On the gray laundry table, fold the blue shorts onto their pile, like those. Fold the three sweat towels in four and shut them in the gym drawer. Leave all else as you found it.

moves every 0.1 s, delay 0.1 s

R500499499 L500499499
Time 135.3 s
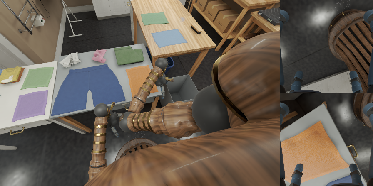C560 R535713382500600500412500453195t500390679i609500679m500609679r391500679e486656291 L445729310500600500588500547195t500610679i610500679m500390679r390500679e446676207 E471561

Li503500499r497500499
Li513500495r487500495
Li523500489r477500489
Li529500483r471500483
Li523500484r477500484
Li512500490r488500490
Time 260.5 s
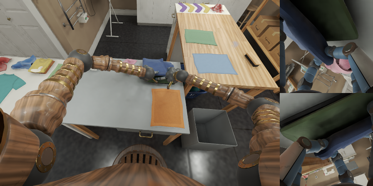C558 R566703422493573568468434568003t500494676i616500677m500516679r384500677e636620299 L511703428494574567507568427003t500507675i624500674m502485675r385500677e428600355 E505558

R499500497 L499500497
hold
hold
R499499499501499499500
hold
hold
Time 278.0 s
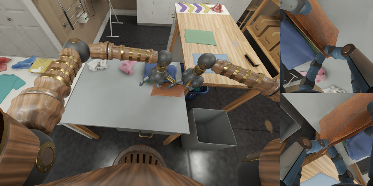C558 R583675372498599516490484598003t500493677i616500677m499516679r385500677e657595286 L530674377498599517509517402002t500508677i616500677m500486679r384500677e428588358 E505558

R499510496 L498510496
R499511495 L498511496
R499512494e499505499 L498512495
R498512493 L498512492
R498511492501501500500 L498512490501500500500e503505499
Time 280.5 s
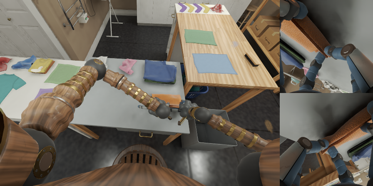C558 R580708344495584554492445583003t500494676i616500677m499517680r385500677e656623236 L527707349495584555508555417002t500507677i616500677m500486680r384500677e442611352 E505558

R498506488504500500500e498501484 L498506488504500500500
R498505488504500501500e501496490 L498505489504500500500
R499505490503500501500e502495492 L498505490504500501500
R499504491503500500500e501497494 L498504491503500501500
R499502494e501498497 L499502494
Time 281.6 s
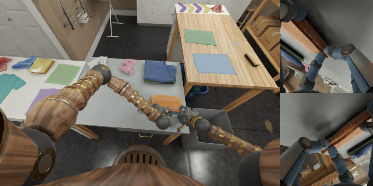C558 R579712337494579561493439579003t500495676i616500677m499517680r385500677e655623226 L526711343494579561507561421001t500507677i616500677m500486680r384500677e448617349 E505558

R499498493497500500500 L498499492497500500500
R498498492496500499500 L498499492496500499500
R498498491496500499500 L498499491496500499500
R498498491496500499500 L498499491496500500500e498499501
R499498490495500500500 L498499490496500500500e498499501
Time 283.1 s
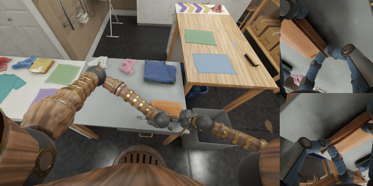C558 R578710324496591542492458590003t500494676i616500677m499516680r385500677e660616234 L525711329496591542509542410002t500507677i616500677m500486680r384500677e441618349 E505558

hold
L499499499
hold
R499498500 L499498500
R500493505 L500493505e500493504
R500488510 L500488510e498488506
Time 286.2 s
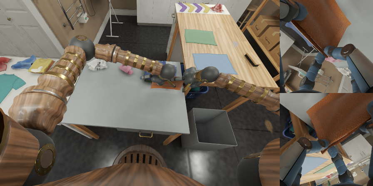C558 R583671386495582556491443582003t500494676i616500677m499517680r385500677e661600273 L531671391494582557508557419002t500507677i616500677m500486680r384500677e435585360 E505558

R499498498
hold
hold
hold
hold
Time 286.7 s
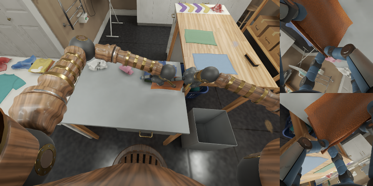C558 R584671386495582557492443582003t500494676i616500677m499517680r385500677e661600273 L531671391494582557508558419002t500507677i616500677m500486680r384500677e435585360 E505558

hold
hold
hold
hold
hold
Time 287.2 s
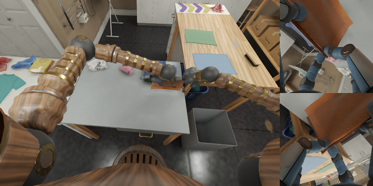C558 R584671386495582557492443582003t500494676i616500677m499517680r385500677e661600273 L531671391494582557508558419002t500507677i616500677m500486680r384500677e435585360 E505558

hold
hold
hold
hold
hold
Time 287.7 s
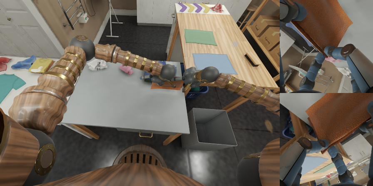C558 R584671386495582557492443582003t500494676i616500677m499517680r385500677e661600273 L531671391494582557508558419002t500507677i616500677m500486680r384500677e435585360 E505558

hold
hold
hold
hold
hold
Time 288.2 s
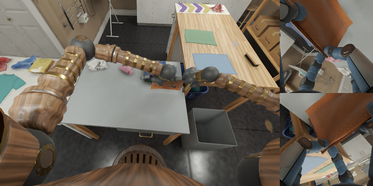C558 R584671386495582557492443582003t500494676i616500677m499517680r385500677e661600273 L531671391494582557508558419002t500507677i616500677m500486680r384500677e435585360 E505558

hold
hold
hold
hold
hold
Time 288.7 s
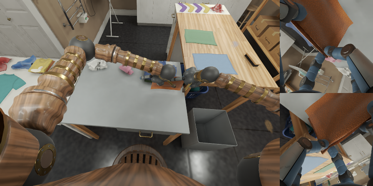C558 R584671386495582557492443582003t500494676i616500677m499517680r385500677e661600273 L531671391494582557508558419002t500507677i616500677m500486680r384500677e435585360 E505558

hold
hold
R499504498e499501501 L499504499
R499509497e498504500 L499510498
R499513496e498508498 L498513496
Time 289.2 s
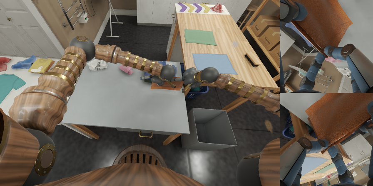C558 R584672386495582557491443582003t500494676i616500677m499517680r385500677e661601273 L531672391495582557508558419002t500507677i616500677m500486680r384500677e435586360 E505558

R499514494e498510496 L498514494
R498512490e499509493 L498513490500500499500
R497510485e500508490 L497511486
R497508481e501508488 L496508482
R497506479e502507486 L497506479
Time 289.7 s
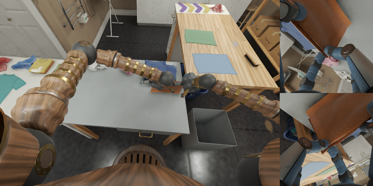C558 R583680379495582557492443582003t500494676i616500677m499517680r385500677e660606267 L531680385495582557508557419002t500507677i616500677m500486680r384500677e435591358 E505558

R497504478e502506485 L497505478
R497504477e502505484 L497504477
R497505477e501506484 L497504477
R497504477e502504484 L497504477
R497504478e502503485 L496505478
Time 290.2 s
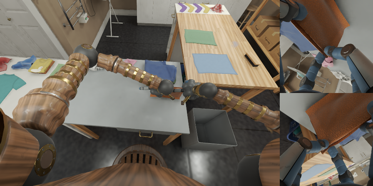C558 R582683369495582557492443582003t500494676i616500677m499517680r385500677e661609260 L530682374495582557508558419002t500507677i616500677m500486680r384500677e436594358 E505558

R497505479500501500500e501504485 L497505478499500501500
R497507480e501505485 L497507480
R497508482500500500500 L497508481
R498508484 L498509484
R498508486 L498508487
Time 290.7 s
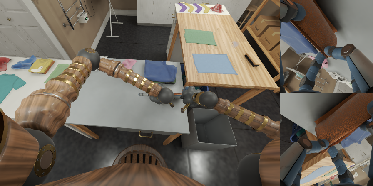C558 R581687358495582557492442581003t500494676i616500677m499517680r385500677e661612249 L528687363495582557508557418002t500507677i616500677m500486680r384500677e438599357 E505558

R498509488 L498508488
R498507490 L498507489e503506498
R499504494 L498504494e502501500
hold
hold
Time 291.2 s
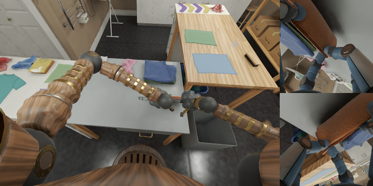C558 R581690354495582557492443581003t500494676i616500677m499517680r385500677e660614246 L528690359495582557508557418002t500507677i616500677m500486680r384500677e439602356 E505558

L499499499
hold
hold
hold
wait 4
R498503495 L498504495500500499500
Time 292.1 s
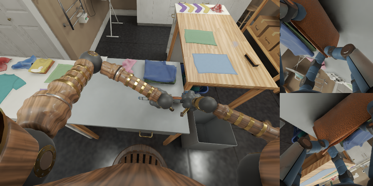C558 R581690354495582557492443582003t500494676i616500677m499517680r385500677e661614246 L528690359495582557508557418002t500507677i616500677m500486680r384500677e439602356 E505558

R498508491 L498509491
R498511488 L498512488
R498513486500500500500 L498513486
R498515484499500500500 L498515485e506509496
R498515483 L498516484499500500500e506509496
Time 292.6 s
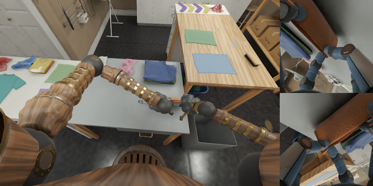C558 R580696349495582557492443582003t500494676i616500677m499517680r385500677e659616241 L528696354495582556508557418002t500507677i616500677m500486680r384500677e440606354 E505558

R498516483 L498516483e505512495
R497516482499500500500 L497517482e505514494
R497515482 L497516482e505513494
R498515482499500500500 L498515482499500500500e505512494
R497514483 L498514483e504511495
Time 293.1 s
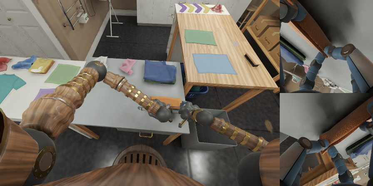C558 R579706339495583555492444583003t500494676i616500677m499517680r385500677e657620232 L527706344495583555508555417002t500507677i616500677m500486680r384500677e443614351 E505558

R497512485499500500500 L498513485e504510495
R498510487 L498510487e503508496
R498508489 L498508489499500500500e502507496
R499505492 L498505492e501504498
hold
